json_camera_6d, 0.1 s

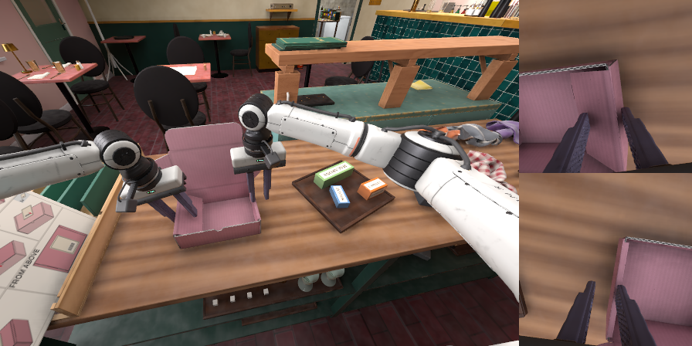R 0 66 573, 2 74 67, -98 16 -14, 29. L -215 119 555, 18 63 76, -96 29 -1, 46. Base. Head -12 42. Camera 516, 0 -74 -67
{"right": {"position": [0.000, 0.066, 0.573], "rotation": [0.217, 0.655, -0.724, -0.976, 0.163, -0.145], "gripper": 0.029}, "left": {"position": [-0.215, 0.119, 0.555], "rotation": [0.230, 0.723, -0.652, -0.956, 0.292, -0.014], "gripper": 0.046}, "base": [0.000, 0.000, 0.000], "head": [-0.211, 0.734]}

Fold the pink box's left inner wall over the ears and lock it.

{"right": {"position": [0.001, 0.074, 0.580], "rotation": [0.215, 0.651, -0.728, -0.976, 0.171, -0.136], "gripper": 0.030}, "left": {"position": [-0.221, 0.134, 0.568], "rotation": [0.213, 0.727, -0.652, -0.977, 0.168, -0.132], "gripper": 0.046}, "base": [0.000, 0.000, 0.000], "head": [-0.211, 0.734]}
